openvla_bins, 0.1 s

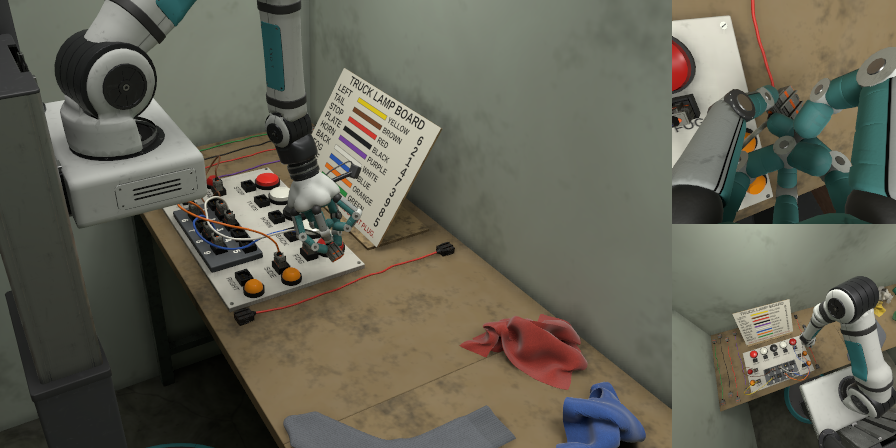R -12 39 1399, 31 89 32, -51 44 -74, 15, tips 0 -22 152, 25 -10 108, -4 -6 133, -6 16 145, 20 6 93. Base. Camera 894, 1 -84 -54

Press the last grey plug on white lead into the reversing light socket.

127 116 136 150 109 137 0 128 128 128 128 128 128 128 128 128 128 128 128 128 128 128 128 128 128
